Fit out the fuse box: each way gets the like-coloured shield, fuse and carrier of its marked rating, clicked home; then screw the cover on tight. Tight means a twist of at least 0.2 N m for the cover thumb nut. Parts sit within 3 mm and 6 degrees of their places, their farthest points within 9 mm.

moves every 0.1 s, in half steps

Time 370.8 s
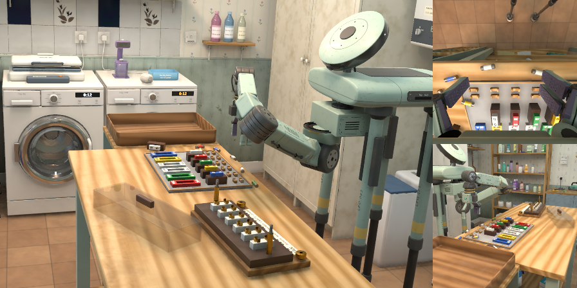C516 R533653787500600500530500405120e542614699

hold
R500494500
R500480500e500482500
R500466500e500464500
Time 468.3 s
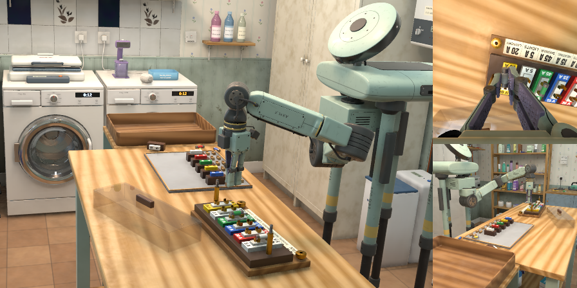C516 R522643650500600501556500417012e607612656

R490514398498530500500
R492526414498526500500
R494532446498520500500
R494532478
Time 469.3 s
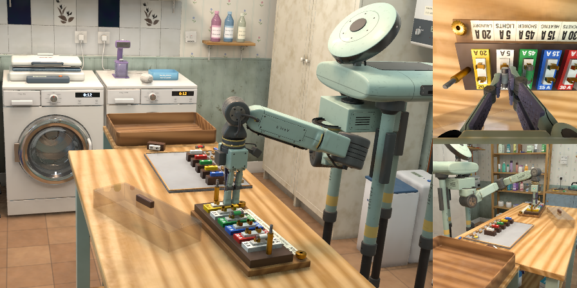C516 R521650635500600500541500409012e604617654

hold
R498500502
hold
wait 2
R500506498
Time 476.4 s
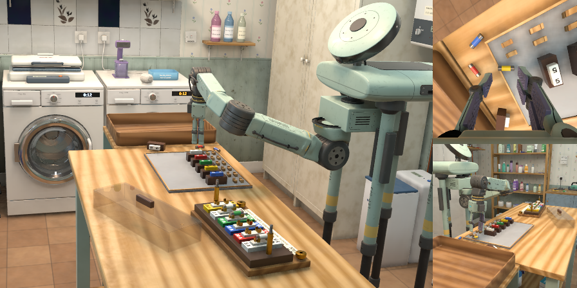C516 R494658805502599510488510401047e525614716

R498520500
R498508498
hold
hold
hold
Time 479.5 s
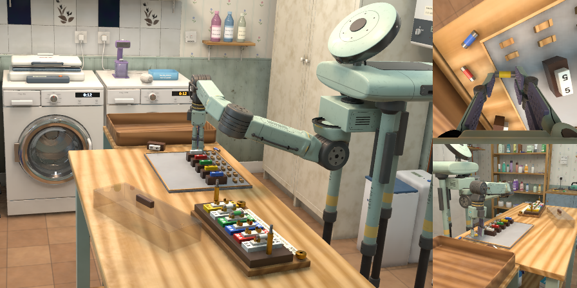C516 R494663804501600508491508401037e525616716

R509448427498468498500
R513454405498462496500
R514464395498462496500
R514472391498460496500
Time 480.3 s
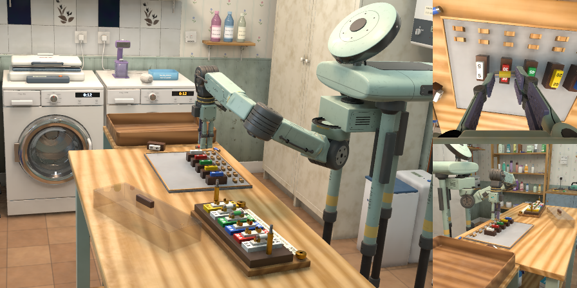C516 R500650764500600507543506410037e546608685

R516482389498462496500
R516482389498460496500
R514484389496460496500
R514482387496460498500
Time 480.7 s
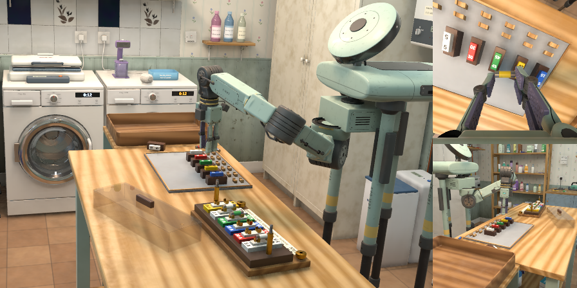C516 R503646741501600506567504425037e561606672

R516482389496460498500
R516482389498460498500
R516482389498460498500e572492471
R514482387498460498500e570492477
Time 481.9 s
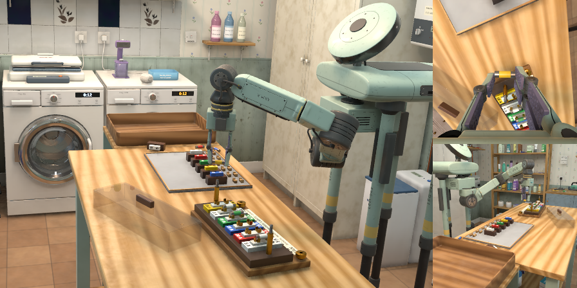C516 R512635672500600503600500500037e597605660

R514506391498460498500
R514522393498460500500e522504494
R513542407496462500500
R509562431496466500500
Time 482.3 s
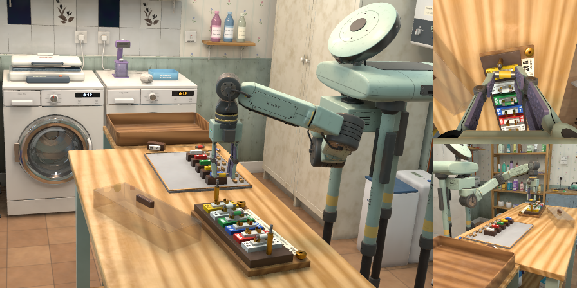C516 R516639651500600502596499528037e601606659

R505568460496472500500
R501554484498484500500
R500530496
R500512500500498500500
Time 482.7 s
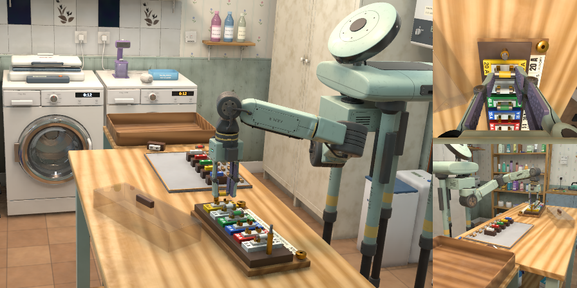C516 R516650645500600500591500541037e603610657

hold
hold
hold
hold
R500506502
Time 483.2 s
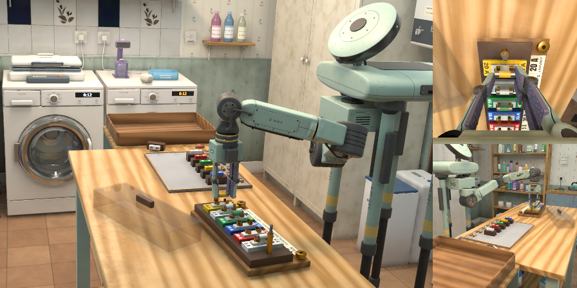C516 R516650646500600500591500541037e603610657

R498512502
R498516500
R498514500500500500510
R500508500500500500506
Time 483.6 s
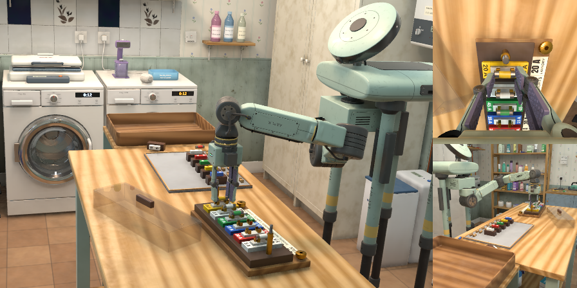C516 R516653646500600500591500541040e603611656

hold
hold
R500498500
R500492500
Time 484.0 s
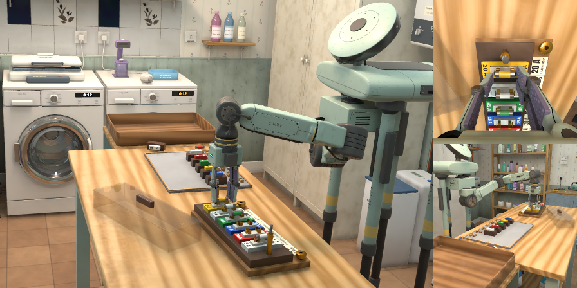C516 R516653646500600500591500541043e603611656

R500484502
R505486510
R507492516
hold
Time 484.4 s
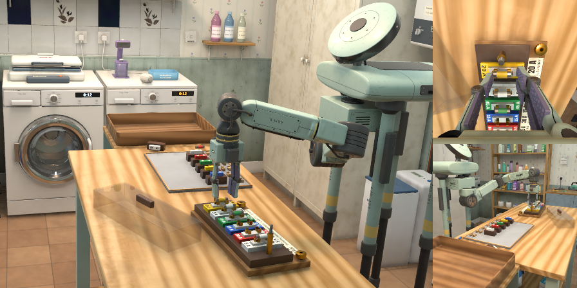C516 R517650648500600500591500541043e604610656

hold
R500500500
R500500500500500500464
hold
hold
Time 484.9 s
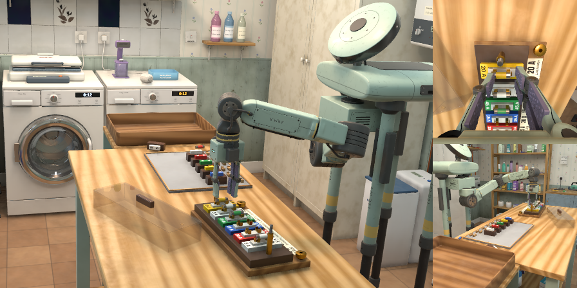C516 R517650648500600500591500541035e604610657

hold
hold
hold
hold
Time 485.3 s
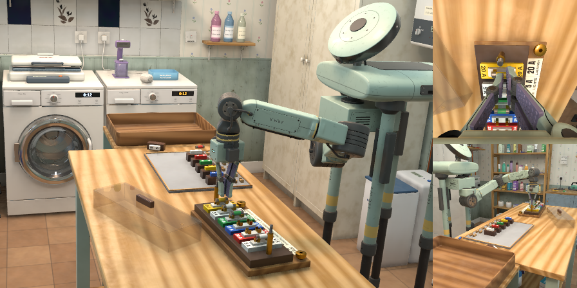C516 R517650648500600500591500541004e604610657

hold
R500506500
R500516500
R500524500
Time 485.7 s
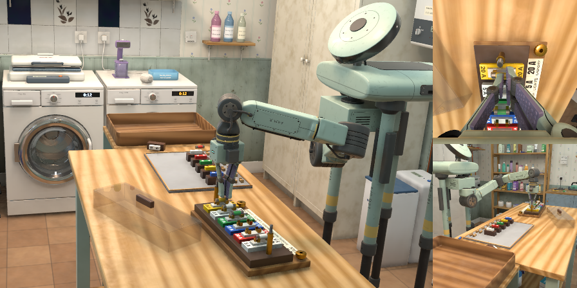C516 R517652648500600500591500541004e604611656

R500526500
R500528500
hold
R500524500
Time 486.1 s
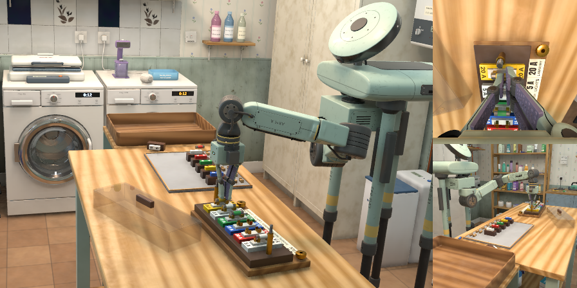C516 R517652648499600499591502541003e605611656

R500518500
R500510500
R500504500
R500500500
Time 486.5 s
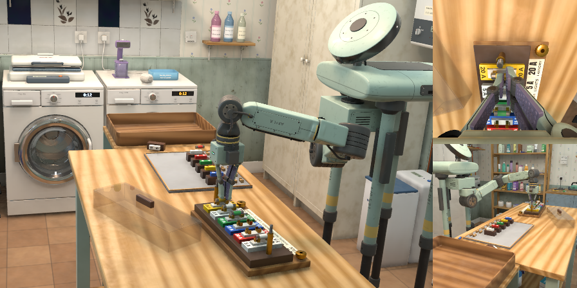C516 R517652648500600500591500541004e605611656

hold
hold
R500486500
R500468504
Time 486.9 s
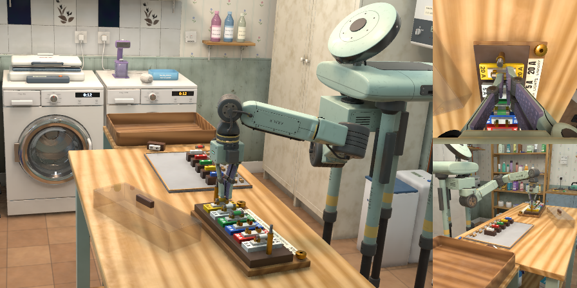C516 R517650648500600500591500541004e604611656

R500442522
R499428546500498500520
R498434576500496500500
R496456603e489478513
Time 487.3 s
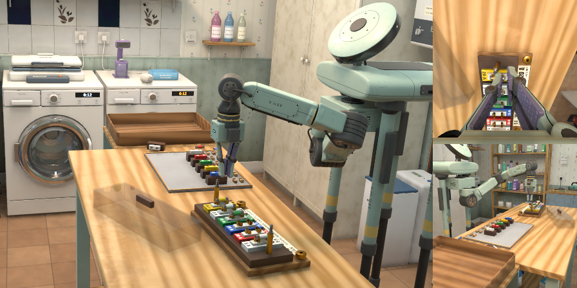C516 R517637659500600500591500543012e603604660

R497480615500498500500e484498503
R497494617500496500500e482498503
R497504619e482488507
R497512623502496500500
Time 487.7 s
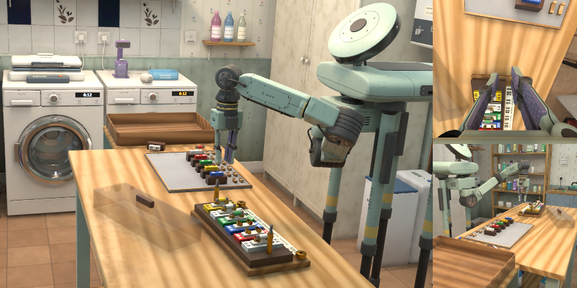C516 R516636683500600499590501544024e600602661

R497516619e464498505
R497516621502496500500e450510502
R495516621e444506506
R497514621502496500500e432512509
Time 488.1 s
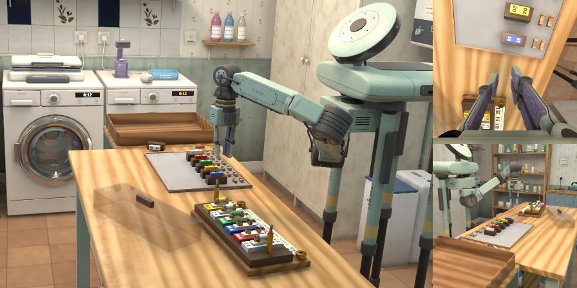C516 R515639708500600499589501546024e591602662

R497514621e431504517
R497516619502498500500e423506522
R497516621502498500500e416504530
R495514621502496500500e408512533
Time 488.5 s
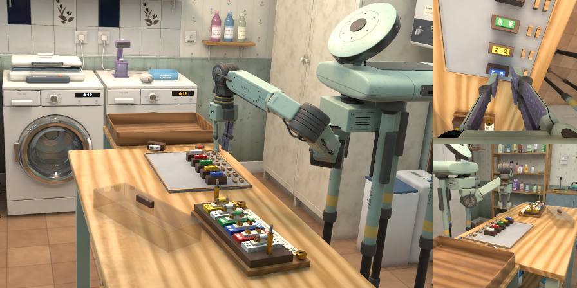C516 R514642733500600500588500548024e575602667

R495516621e407510543
R497514619500496500500e414502553
R497514619e410510559
R497514619502496500500e415506567
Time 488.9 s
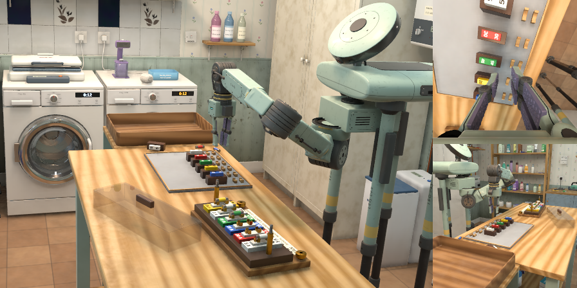C516 R514645757500600499586500550024e556603678

R497516619e415512575
R497516621502498502500e418512584
R497514619500498502500e428506590
R497514619502496502500e433510595
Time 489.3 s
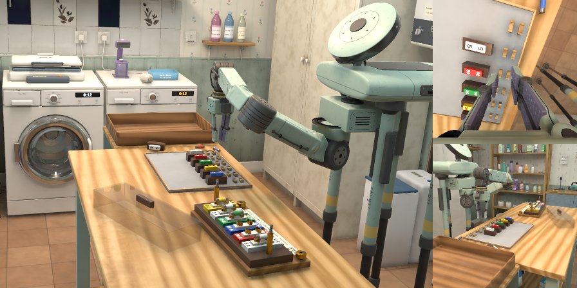C516 R513648782500600499585500552024e539605695

R497516619502496502500e435520599
R495520619502496500500e446516604
R495522617e461504601
R496528613500498502500e469504601
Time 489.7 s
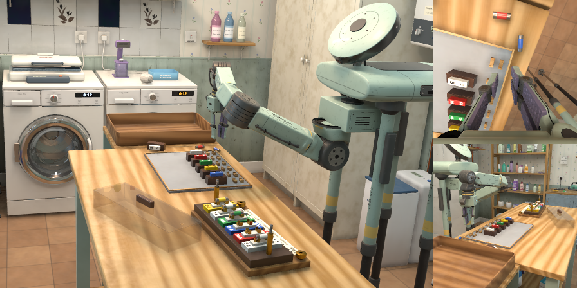C516 R512653806501600500584500554024e528607716

R498538604500498502500
R497550589502496500500
R496548554
R496538520
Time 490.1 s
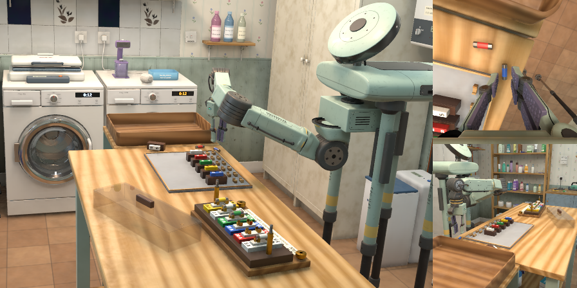C516 R512662822501600499583500556024e524610733

R496522502
hold
hold
hold
R500512498500500502500
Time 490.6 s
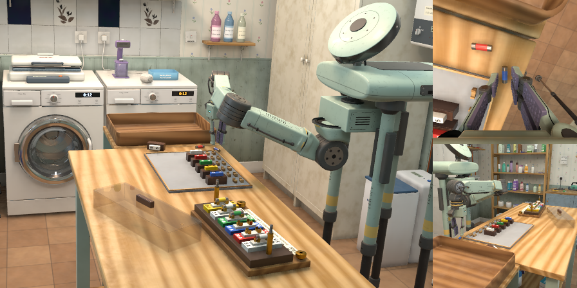C516 R512664822500600500583499556024e523612733

R502526498
R502532498
R500526498
R500516500
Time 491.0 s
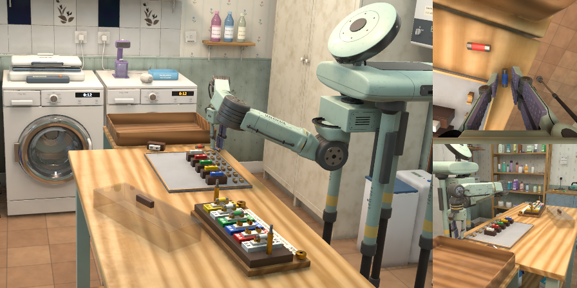C516 R512669821500600500583500556024e522613732

hold
hold
R500500500500500500482
hold
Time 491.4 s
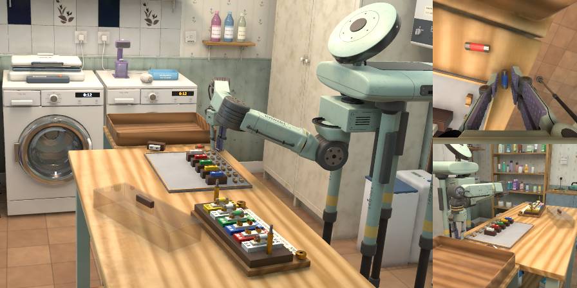C516 R512670821500600500583500556021e522614732

hold
hold
hold
hold
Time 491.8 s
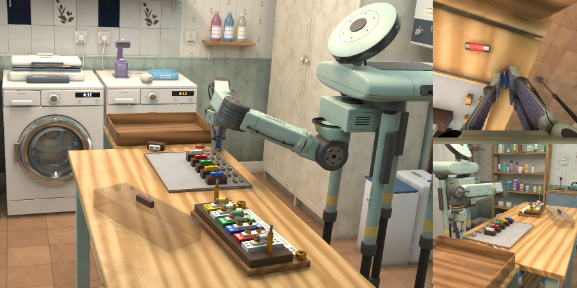C516 R512670821500600500583500556012e522614732

hold
hold
R500498498
R500486498
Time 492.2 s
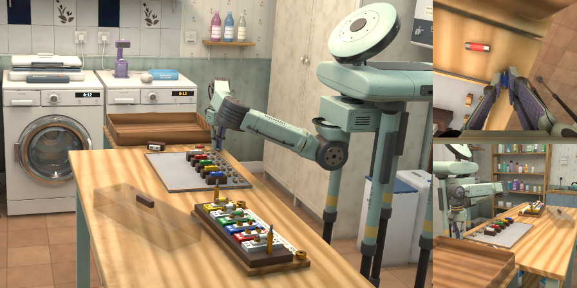C516 R512670821500600500583500556012e522614732

R499472492500498500500
R502458468500492500500
R505452437500484500500
R507458409500480500500
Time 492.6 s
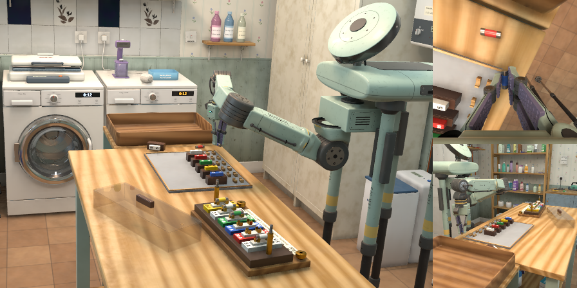C516 R513661813499600501578500562012e525610726

R510470391500478500500
R509480385498478498500
R509482381498478498500
R509486381498478498500
